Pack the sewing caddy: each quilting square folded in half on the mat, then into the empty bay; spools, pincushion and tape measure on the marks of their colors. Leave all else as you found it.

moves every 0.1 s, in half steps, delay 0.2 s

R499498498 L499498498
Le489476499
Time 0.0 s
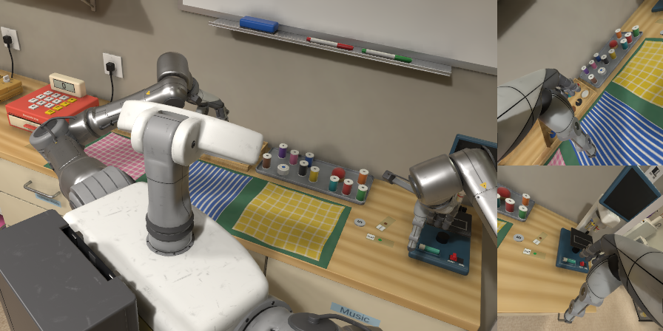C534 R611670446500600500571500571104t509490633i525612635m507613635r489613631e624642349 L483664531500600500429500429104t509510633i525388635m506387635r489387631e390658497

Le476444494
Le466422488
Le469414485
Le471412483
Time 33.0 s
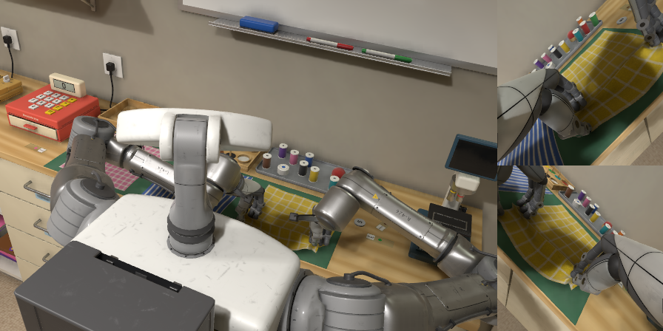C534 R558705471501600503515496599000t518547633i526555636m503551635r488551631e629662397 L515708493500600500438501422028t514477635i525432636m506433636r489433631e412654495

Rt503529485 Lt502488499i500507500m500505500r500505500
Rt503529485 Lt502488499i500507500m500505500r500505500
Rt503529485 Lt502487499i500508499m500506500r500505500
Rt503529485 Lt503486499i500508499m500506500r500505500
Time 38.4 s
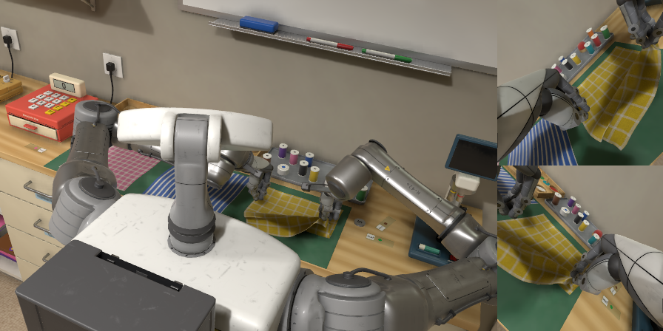C534 R565694483500600502515498599000t518547633i526555636m503551635r488551631e628654402 L520695503501600501438502422000t518456633i526445636m506446635r489445631e415644498

Rt503529485 L500498492500510500500t497517501i502482502m500480503r500481501
R498500499t503529485 L499498488500518500500t496525501i502474501m500476502r500477500
R495500497t503529485 L500500485500524500500t496522500i501477499m500483499
R495500497t503529485 L500500485498528501500i498486498m500487498r500490499
R495500497t503529485 L500502484498532501500r500493500
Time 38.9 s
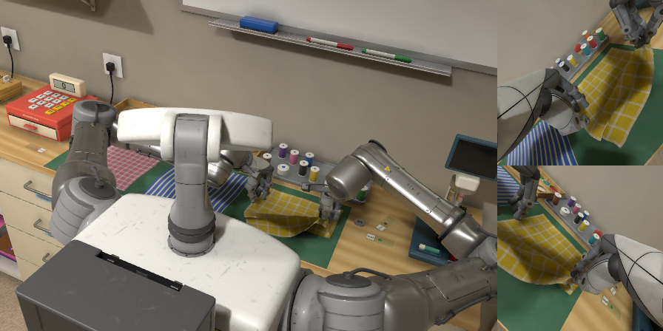C534 R564694484500600502515498599000t518547633i526555636m503551635r488551631e628654402 L520695501501600501431502428033t514474634i527425637m506425637r489425632e413643497

R495502497t503529485 L500502484500532500500i498498500r500495500
R495502497t503529485 L499502482500532500500t500500501i499501500
R495502497t503529485 L500502484498532501500
R495502497t503529485 L502504483498532501500t500499500i500501500e496484499
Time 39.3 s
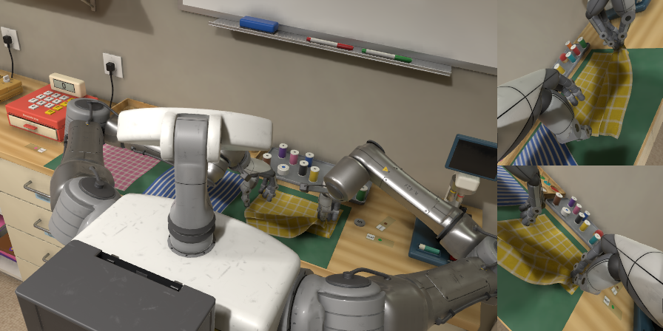C534 R563694483500600502515498599000t518547633i526555636m503551635r488551631e628655403 L520696498500600501416501446051t513483634i525415636m506416635r489417632e409642496

R495502497t503529485 L502506483500530500500e498484501
R495502495t503529485 L501504481499530498500
R495502495t503529485 L499506482498532499500
R493498498t503529485 L500504484500532500500
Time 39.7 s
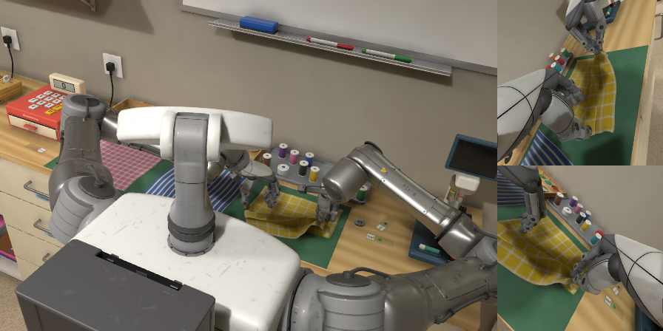C534 R563695483500600502515498599000t518547633i526555636m503551635r488551631e627656403 L520697494500600501406500467049t513482634i525417636m506416635r489416632e408639496

R493502496t503529485 L500508484500532500500
R495502495t503529485 L502510483498532501500
R495502495t503529485 L502512483498532501500
R495502495t503529485 L502516483500530500500
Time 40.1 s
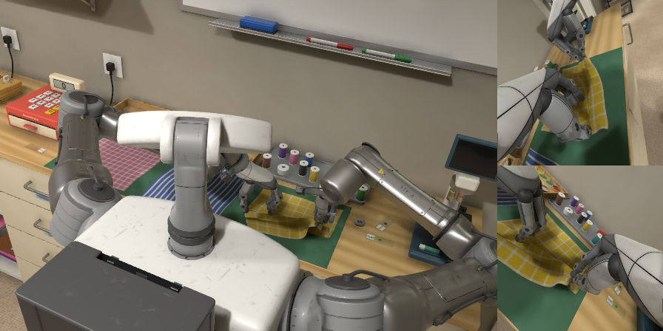C534 R561696482500600502515498599000t518547633i526555636m503551635r488551631e627656404 L521699491500600500400500491049t513482634i525417636m506416635r489416632e408636496

R493502496t503529485 L500520484500528500500
R493502496t503529485 L500522484500528500500
Rt503529485 L501520487500522500500
R497500497t503529485 L499516490500514500500
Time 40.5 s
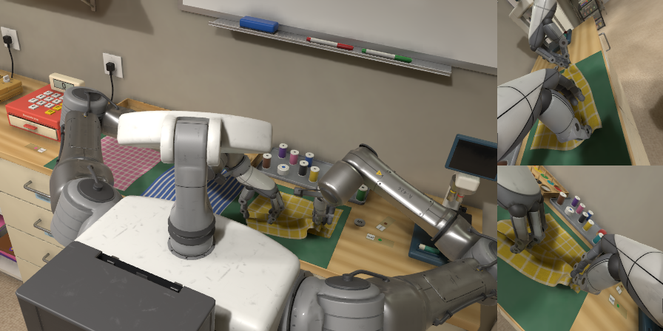C534 R560697482500600502515498599000t518547633i526555636m503551635r488551631e626657404 L521703488500600500401500513049t513482634i525417636m506416635r489416632e410635497

Rt503529485 L498506494500508500500e507494504
Rt503529485 L499500496
Rt503529485
Rt503529485
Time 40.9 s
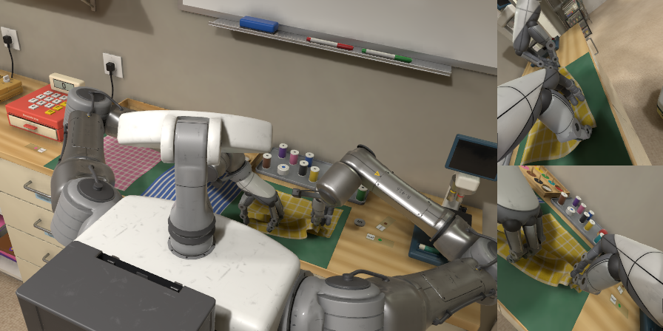C534 R560697482500600502515498599000t518547633i526555636m503551635r488551631e626656404 L521706487500600500403500523049t513482634i525417636m506416635r489416632e412634497

Rt503529485
Rt503529485
Rt503529485 L499500498
Rt503529485 L500504500
Rt503529485 L502508499
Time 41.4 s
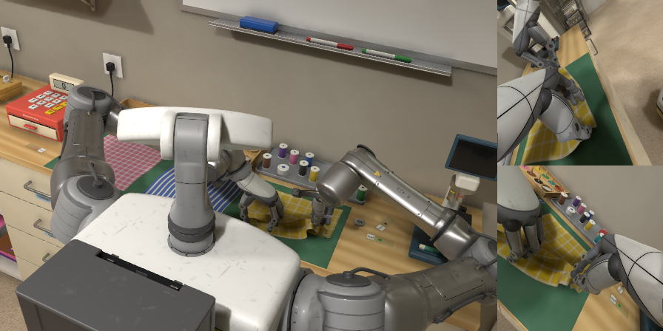C534 R560697482500600502515498599000t518547633i526555636m503551635r488551631e626656404 L521706486500600500403500523049t513482634i525417636m506416635r489416632e412634497

Rt503529485 L502510499
Rt503529485 L502508499
Rt503529485 L502506499
Rt503529485
